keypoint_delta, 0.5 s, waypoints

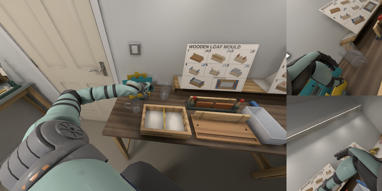R 556 106 21, -45 -1 89, 88 -18 44, 81, tips 13 -10 103, 18 89 104, 3 90 105. L 31 457 508, 25 93 25, -48 35 -81, 28, tips 12 -18 105, 20 -60 106, 5 -59 106. Base. Head 33 42. Camera 591, -2 70 72, 100 3 0

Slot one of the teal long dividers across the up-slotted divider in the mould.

R500500500 L455500577536493489484499513t500501500i500499500m500500500 E500500
